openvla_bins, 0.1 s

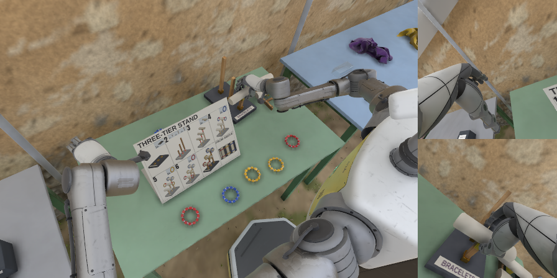R 164 -224 1240, -23 31 92, -62 -78 11, 34, tips 14 23 134, 25 74 136, 7 74 136, -11 74 131. L -326 59 741, -32 31 89, 69 72 0, 104, tips 9 10 133, 25 -112 135, 6 -113 135, -11 -113 131. Base. Camera 1038, 4 -56 -83

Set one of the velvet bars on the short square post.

128 129 129 128 128 128 49 128 128 128 128 128 128 128 128 128 128 128 128 128 128 128 128 128 128 255 128 128 128 128 128 128 128 128 128 128 128 128 128 128 128
